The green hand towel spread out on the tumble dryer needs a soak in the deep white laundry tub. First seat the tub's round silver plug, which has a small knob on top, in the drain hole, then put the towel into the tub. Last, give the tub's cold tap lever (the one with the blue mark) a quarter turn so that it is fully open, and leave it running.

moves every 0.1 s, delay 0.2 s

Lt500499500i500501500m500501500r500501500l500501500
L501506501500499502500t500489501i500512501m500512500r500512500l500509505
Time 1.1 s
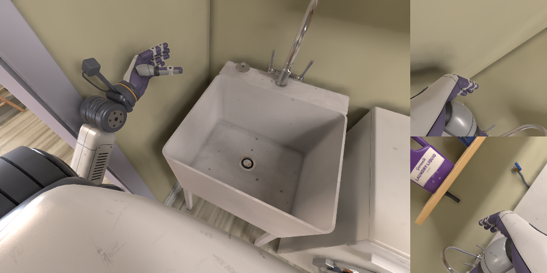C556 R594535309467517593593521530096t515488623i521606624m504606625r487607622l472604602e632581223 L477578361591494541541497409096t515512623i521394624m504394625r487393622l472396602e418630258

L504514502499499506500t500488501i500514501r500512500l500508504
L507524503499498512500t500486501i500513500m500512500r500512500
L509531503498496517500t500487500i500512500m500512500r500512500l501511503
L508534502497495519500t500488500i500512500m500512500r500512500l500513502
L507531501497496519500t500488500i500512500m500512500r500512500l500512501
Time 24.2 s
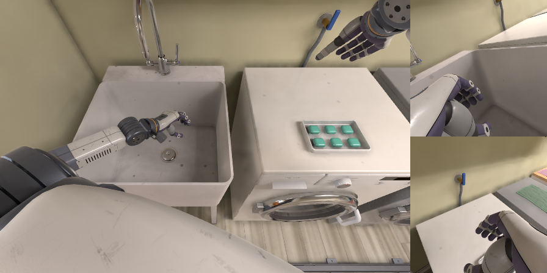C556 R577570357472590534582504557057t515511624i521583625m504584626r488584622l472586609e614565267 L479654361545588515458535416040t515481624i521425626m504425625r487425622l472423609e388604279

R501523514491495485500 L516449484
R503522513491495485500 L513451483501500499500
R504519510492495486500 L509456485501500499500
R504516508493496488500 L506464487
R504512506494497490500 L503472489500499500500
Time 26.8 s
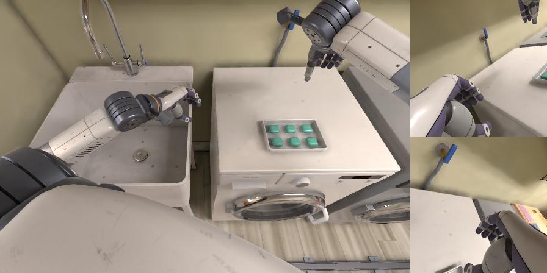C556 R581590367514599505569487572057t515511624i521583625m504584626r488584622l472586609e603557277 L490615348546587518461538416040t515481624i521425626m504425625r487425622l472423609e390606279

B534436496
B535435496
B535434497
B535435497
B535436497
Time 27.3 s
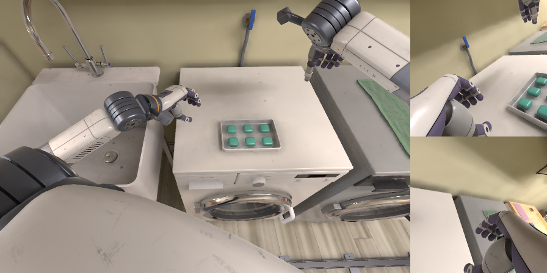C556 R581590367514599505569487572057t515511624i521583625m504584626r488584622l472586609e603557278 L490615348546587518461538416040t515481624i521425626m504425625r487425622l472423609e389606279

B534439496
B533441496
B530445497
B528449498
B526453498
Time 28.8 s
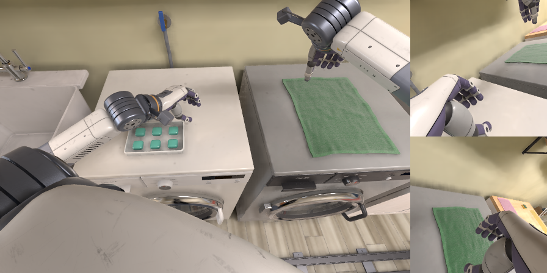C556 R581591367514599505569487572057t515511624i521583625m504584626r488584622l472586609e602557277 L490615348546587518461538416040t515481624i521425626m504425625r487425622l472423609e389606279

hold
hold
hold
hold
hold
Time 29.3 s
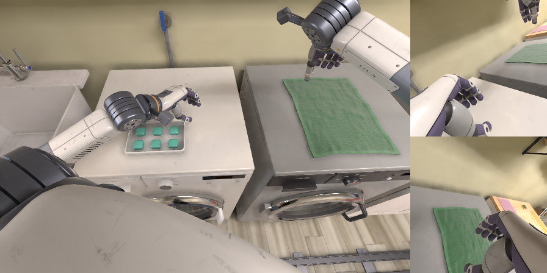C556 R581590367514599505569487572057t515511624i521583625m504584626r488584622l472586609e603557277 L490615348546587518461538416040t515481624i521425626m504425625r487425622l472423609e389606279

hold
hold
R503510500498499498500
R507522500496497496500
R518534501494495494500
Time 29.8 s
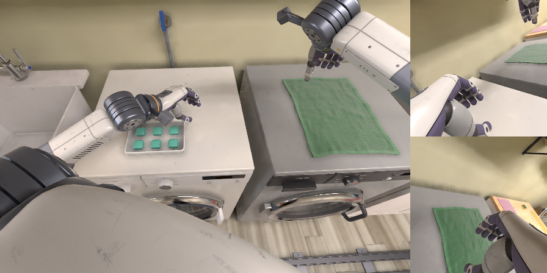C556 R581590367514599504568487572057t515511624i521583625m504584626r488584622l472586609e603557278 L490615348546587518461538416040t515481624i521425626m504425625r487425622l472423609e389606279

R529538502493494492500
R539538503492493492500
R544534504493493492500
R547528504494492493500
R548527505494491494500
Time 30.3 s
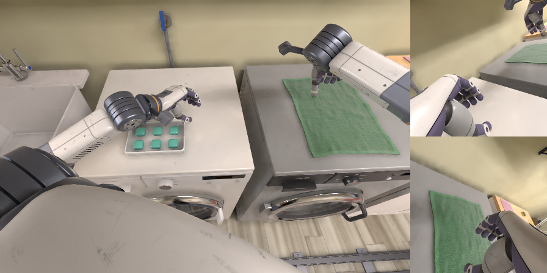C556 R595608368526596495559488580057t515511624i521583625m504584626r488584622l472586609e604562276 L490615348546587518461538416040t515481624i521425626m504425625r487425622l472423609e389606279

R549527505494490495500
R547528506494490495500
R543532506494488495500
R538536505495487496500
R526539503496487497500
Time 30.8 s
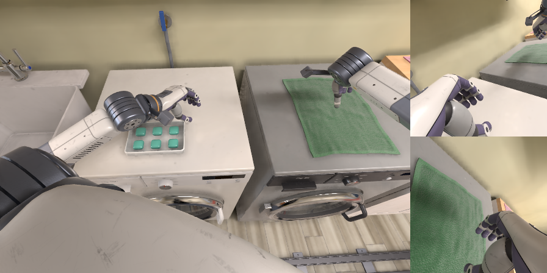C556 R620622370538592489544493589057t515511624i521583625m504584626r488584622l472586609e608566273 L490615348546587519461538416040t515481624i521425626m504425625r487425622l472423609e389606279

R514539502496489498500
R504531501498493499500
R501521501
R500513500
R499509500
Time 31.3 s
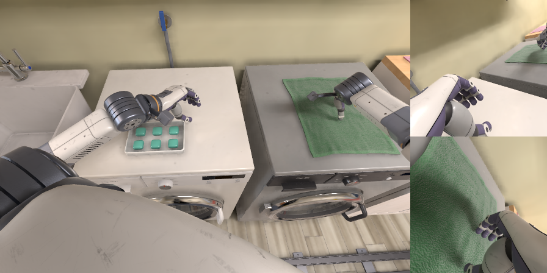C556 R630640371543590490527498596057t515511624i521583625m504584626r488584622l472586609e605574273 L490615348546587518461538416040t515481624i521425626m504425625r487425622l472423609e389606279

R499505500
hold
hold
R500504500t502505501i501495501m500495500r500495500l500495500
hold
R500505500i501495500m500495500r500495500l500496500
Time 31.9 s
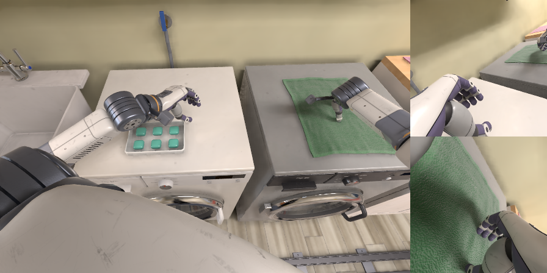C556 R630642372543590491528497596057t513511624i520583625m504584626r488584622l472586609e604575274 L490615349546587519461539416040t515481624i521425626m504425625r487425622l472423609e390606279

Rt501504500i501495500m500495500r500495500l500496500
Rt501504500i501495500m500494500r500495500l500496500
Ri501495500m500495500r500495500l500496500
Rt502505500i501495500m500494500r500495500l500496500
Rt502505500i501495500m500494500r500495500l500496500
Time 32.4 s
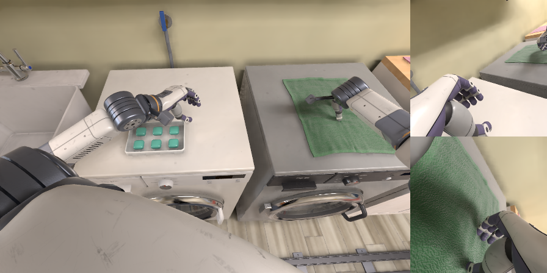C556 R630642372543590491527496596048t513515625i520580626m504575626r488576622l472578609e604575274 L490615349546587519461539416040t515481624i521425626m504425625r487425622l472423609e390606279

Rt502505500i501494500m500494500r500495500l500496500
Rt502506500m500494500r500495500l500495500
Rt501506500i501494500m500494500r500495500l500495500
Rt501506500i501493500m500494500r500495500l500495500
Rt501506500m500494500r500495500l500495500
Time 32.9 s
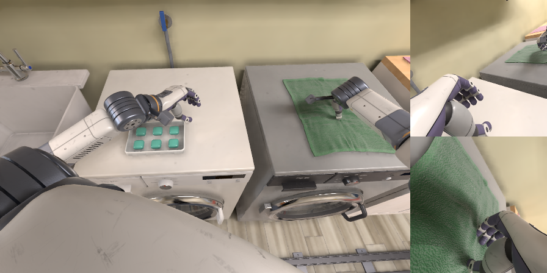C556 R630642372543590491527496596036t514520625i520576626m504566626r488568622l472571609e604575274 L490615349546587519461539416040t515481624i521425626m504425625r487425622l472423609e390606279

Rt501507499i501492499m500494499r500495500l500495500
Rt501507499i500492499m500494499r500495500l500494500
Rt501506500i500492500m500495500r500494500l500494500
Rm500496500r500494500l500494500
Rt501504500i501493499m500495500r500494500l500494500
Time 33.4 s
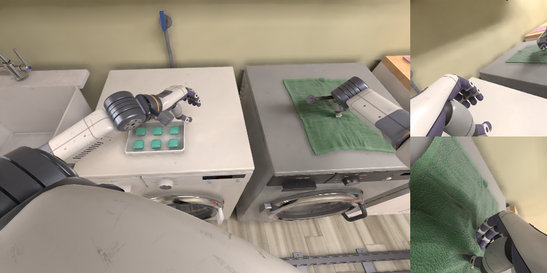C556 R630642372543590491527496596020t514528624i521571626m504556625r488560622l472563609e604575274 L490615349546587519461539416040t515481624i521425626m504425625r487425622l472423609e390606279

Rt501506500i501491499m500495500r500494500l500494500
R501506498t501506500i501492499m500495500r500494500l500494500
Rt500506500m500496500r500495500l501494500
Rt500508499i500493499
R501505498t500509499i500494500
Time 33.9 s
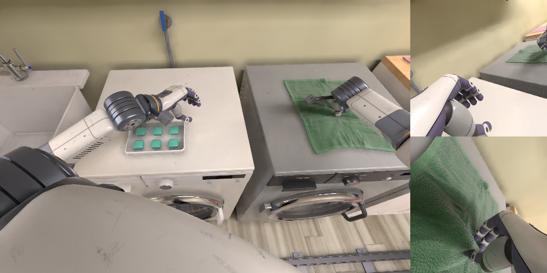C556 R630642373543590492527496596008t515533625i521563626m504550626r488550622l472553610e604575274 L490615349546587519461539416040t515481624i521425626m504425625r487425622l472423609e390606279

Rt501504499i500494500
R501506498t501510497i500497499m500496498
Rt502520494i500492497m501493496
Rt503527490i500489495m501491495
Rt503528489i500488496
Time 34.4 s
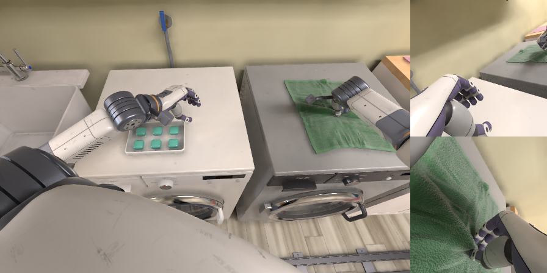C556 R630642372543590491527496596003t514535626i520558626m504550627r488547622l473549610e604575274 L490615349546587519461539416040t515481624i521425626m504425625r487425622l472423609e390606279

hold
Ri499489496
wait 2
R501500498
R501494497498501500500
R500481497
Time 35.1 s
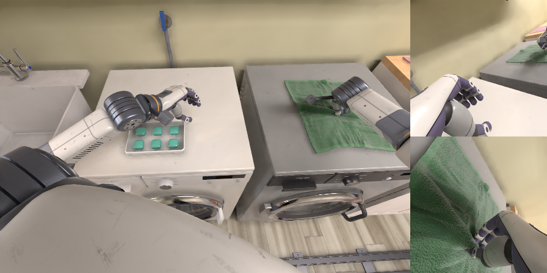C556 R630642372543590491527496596000t515539625i520557625m503550627r488547622l473549610e604575274 L490615349546587519461539416040t515481624i521425626m504425625r487425622l472423609e390606279

R499467498
R498455495
R496449492
R496447488
R495447486499500499500
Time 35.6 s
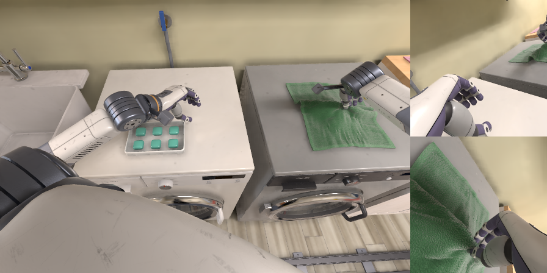C556 R629627370543589490528498596000t515539625i520557625m503550627r488547622l473549610e609569271 L490615348546587518461538416040t515481624i521425626m504425625r487425622l472423609e389606279

R493448482
R491449479
R490451475
R489453473500501500500
R488454472e513481481
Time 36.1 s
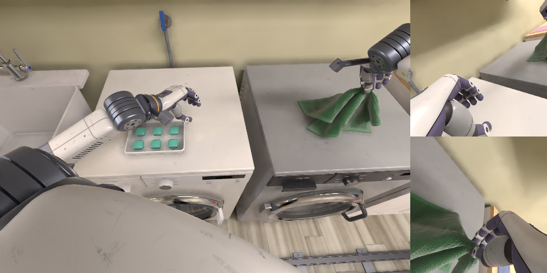C556 R626601361545589489528498596000t515539625i520557625m503550627r488547622l473549610e618555263 L490615348546587518461538416040t515481624i521425626m504425625r487425622l472423609e389606279

R488454472499501499500
R488454472
R489455473
R491459477
R493465482
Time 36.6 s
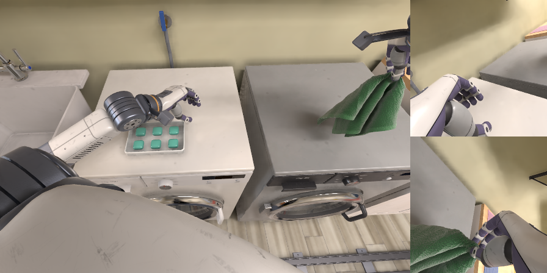C556 R619575345546588489529497596000t515539625i520557625m503550627r488547622l473549610e626542252 L490615348546587518461538416040t515481624i521425626m504425625r487425622l472423609e389606279

R495474488
R496481492
R498490496
hold
hold
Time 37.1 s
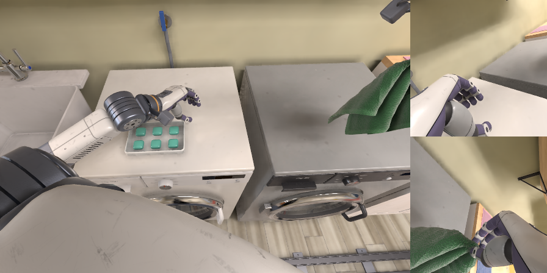C556 R617562339545588489529498596000t515539625i520557625m503550627r488547622l473549610e626536249 L490615348546587518461538416040t515481624i521425626m504425625r487425622l472423609e389606279

R500500500500500499500
R500500500
hold
hold
hold
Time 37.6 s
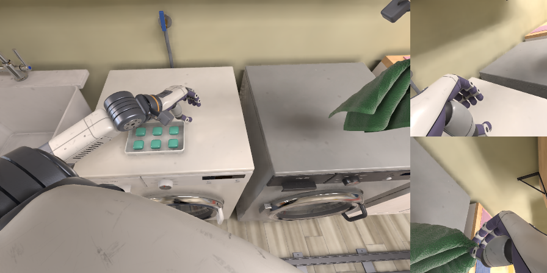C556 R617562339546588488529498596000t515539625i520557625m503550627r488547622l473549610e626536249 L490615348546587518461538416040t515481624i521425626m504425625r487425622l472423609e389606279

B498504504
B495510511
B491516520
B487522527
B485529534
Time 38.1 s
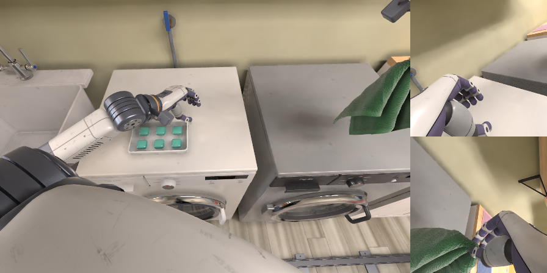C556 R617562339546588488529498596000t515539625i520557625m503550627r488547622l473549610e626536248 L490615348545587519461538416040t515481624i521425626m504425625r487425622l472423609e389606280

B482536541
B480542547
B479548553
B479554558
B479559562
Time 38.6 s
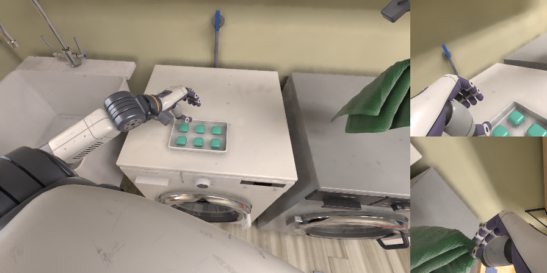C556 R617562339546588488529498596000t515540625i520558625m503550627r488547622l473549610e629536246 L490615348546587519461538416040t515481624i521425626m504425625r487425622l472423609e392606280

B480564566
B484568568
B487571569
B489573570
B493573571
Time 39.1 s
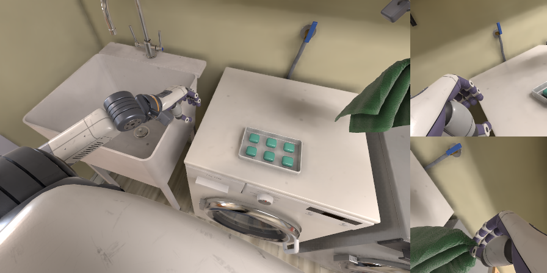C556 R617562339546588488529498596000t516540625i520558626m503550627r488547622l473549610e631536245 L490615349546587519461539416040t515481624i521425626m504425625r487425622l472423609e394606280

B497571569
Ri500487495 B500570569
B504566565
B508562562
B509557557
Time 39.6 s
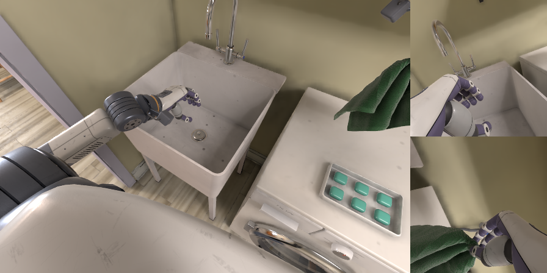C556 R617562339546588488529498596000t517541625i521559626m503550627r488547622l473549610e630536244 L490615348546587518461538416040t515481624i521425626m504425625r487425622l472423609e394606279

B510551553
B511543546
B511537540
B510530533
B509524526
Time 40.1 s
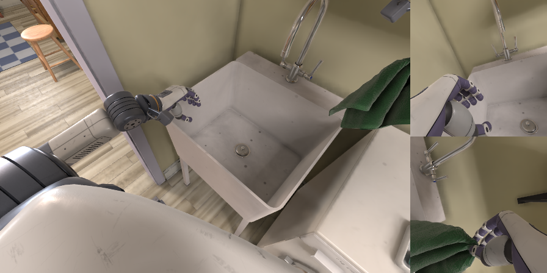C556 R617562339546588488529498596000t518542625i521560626m503549627r488547622l473549610e629536245 L491615348546587518461538416040t515481624i521425626m504425625r487425622l472423609e392606278

B506517519
B503509511
hold
hold
hold
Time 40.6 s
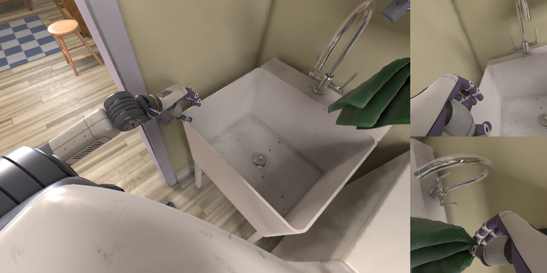C556 R617562339546588488529498596000t518542624i521560626m503549626r488547622l473549610e627536248 L491616348546587518461538416040t515481624i521425626m504425625r487425622l472423609e390606278

hold
hold
hold
R500500500
hold
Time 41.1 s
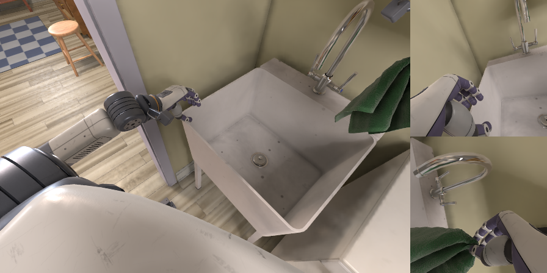C556 R617562339546588488529498596000t518542624i521560626m503549626r488547622l473549610e627536249 L490615348546587518461538416040t515481624i521425626m504425625r487425622l472423609e390606279

hold
hold
hold
R499501500
R497510502497501502500
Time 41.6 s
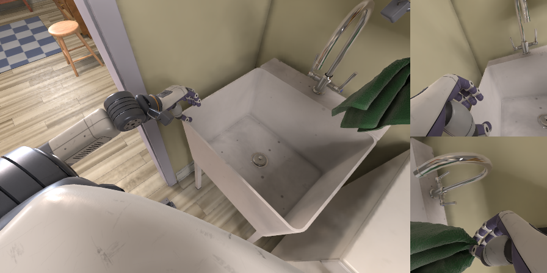C556 R617562339546588488529498596000t518542624i521560626m503549626r488547622l473549610e626536249 L490615348546587518461538416040t515481624i521425626m504425625r487425622l472423609e389606279

R494523504494502504500
R488538507490503507500
R484548509488504509500
R481553510486506510500
R480553508486507511500
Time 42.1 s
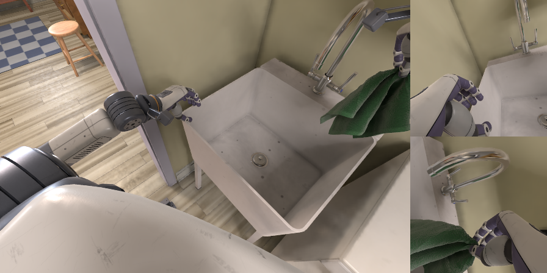C556 R613573340539589478531509594000t518542625i521560626m503549626r488547622l473549610e624539253 L490615348546587519461538416040t515481624i521425626m504425625r487425622l472423609e389606279

R478553505488510511500
R479552502490512509500
R480554499494515507500
R483554497498517504500
R487556495502518500500
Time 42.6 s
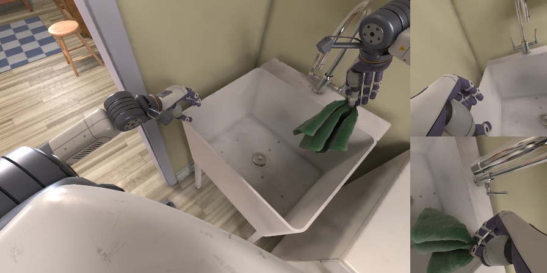C556 R602601342517587454543535583000t518542625i521559626m503548626r488547622l473549610e616550266 L490615348546587518461538416040t515481624i521425626m504425625r487425622l472423609e389606279

R490556494505517497500
R493556494508516495500
R495556495509514493500
R497557496509513493500e492533500
R497557497509512493500
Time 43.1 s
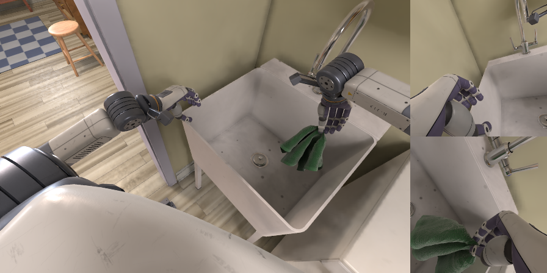C556 R596630340506590457567528569000t517542625i521559626m503548626r488547622l473549610e613564269 L490615348546587518461538416040t515481624i521425626m504425625r487425622l472423609e389606279

R499556498509511493500
R499556498508510493500
R500553499505506495500
R499549500
R500548500
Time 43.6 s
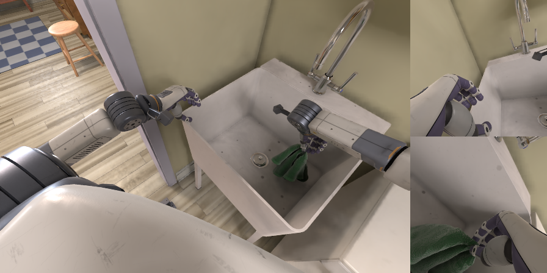C556 R595659339510595469581510557000t517542624i522559626m503549626r488547622l473549610e607580269 L490615348546587518461538416040t515481624i521425626m504425625r487425622l472423609e389606279

R500545500
R500541499
R500534500
R500525500
R500518500
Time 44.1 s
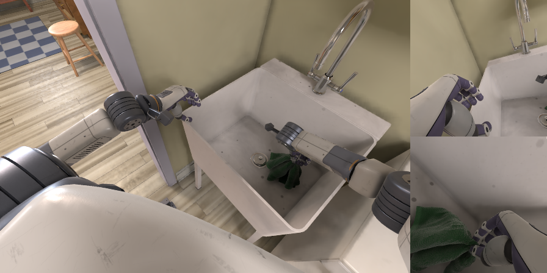C556 R595683339511595470582509557000t517542624i522559626m503549626r488547622l473549610e596592271 L490615348546587518461538416040t515481624i521425626m504425625r487425622l472423609e389606279

R500510500
hold
hold
hold
R500502500500501500500
R500504500t500512494i499494497m501501498r499508501l497507501
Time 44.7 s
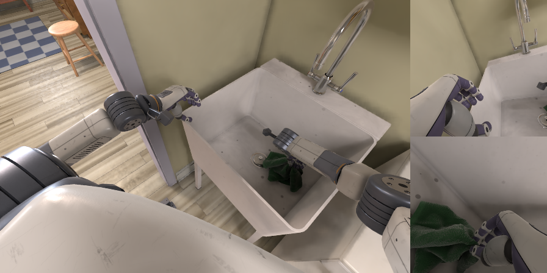C556 R595689339511595470582509557000t517542624i522559626m503549626r488547622l473549610e591596271 L490615348546587518461538416040t515481624i521425626m504425625r487425622l472423609e389606279

R499505500t499488500i500511500m500515501r499521502l496521502
R500504500t498470501i499520500m500531500r500534500l500534500
R500504500t498466501i500523500m501527500r500525499l501525499
R500504500t499478500m501514499r501512498l501514498
R500504500i500506499m501509499r501507499l502507498
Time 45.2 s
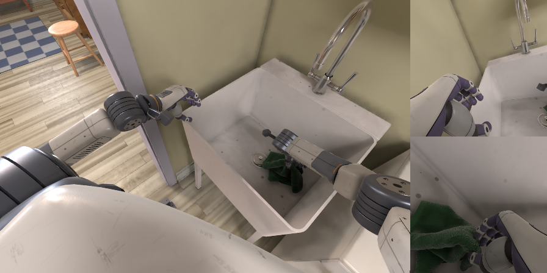C556 R595691339511595470582509556034t515523625i521575626m503571627r487574623l470577611e589597271 L490615348546587518461538416040t515481624i521425626m504425625r487425622l472423609e389606279

R500503500i500501500l502504499
R500502500
R500502500
hold
R500500500t500501500
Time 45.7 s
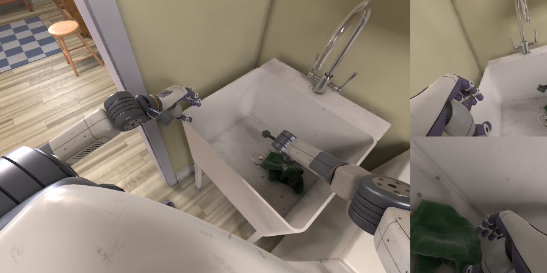C556 R595692339511595470582509556061t515509625i521585626m504585625r488585622l473587609e588598272 L490615348546587518461538416040t515481624i521425626m504425625r487425622l472423609e389606279

R501492500502500501500
R501483500504500503500
R503473501506500504500
R504466502507500505500e535484486
R508457505509500506500e538481482
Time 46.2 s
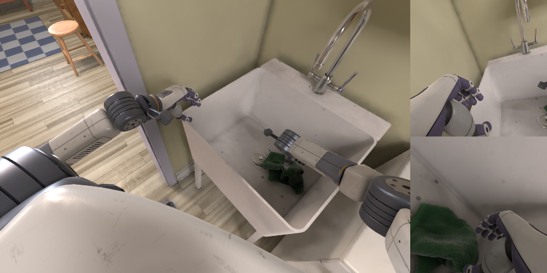C556 R595688339508596473582509557060t515509625i521585626m504585625r488585622l473587609e592597270 L490615348546587518461538416040t515481624i521425626m504425625r487425622l472423609e389606279

R510450508511499507500
R513447511512498507500
R514448513512498507500
R517450515513498506500
R518451517513498506500
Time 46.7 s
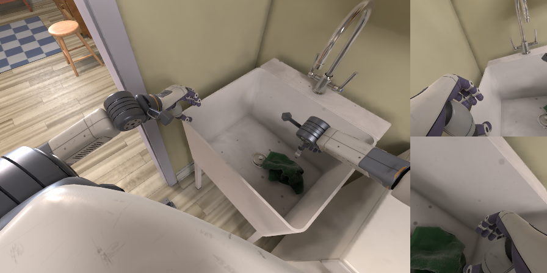C556 R600665343498600491580507560060t515510625i521584626m504585625r488585622l473587609e611586262 L490615348546587518461538416040t515481624i521425626m504425625r487425622l472423609e389606279

R519453519512498505500
R520453521512497504500
R520454522512497504500
R521456523513497503500
R523457524513497503500
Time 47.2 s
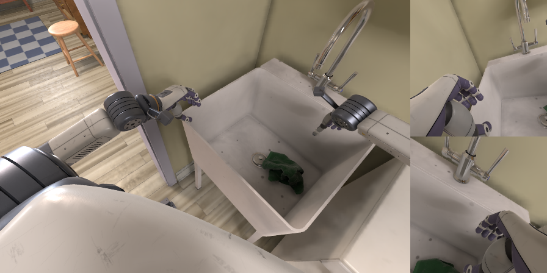C556 R609640354489599513577500564060t515510625i521584626m504585625r488585622l473587609e621575255 L490615348546587518461538416040t515481624i521425626m504425625r487425622l472423609e389606279

R523459525512497502500
R524459527513497501500
R523461529513497500500
R524462530513496500500
R523465531513496499500
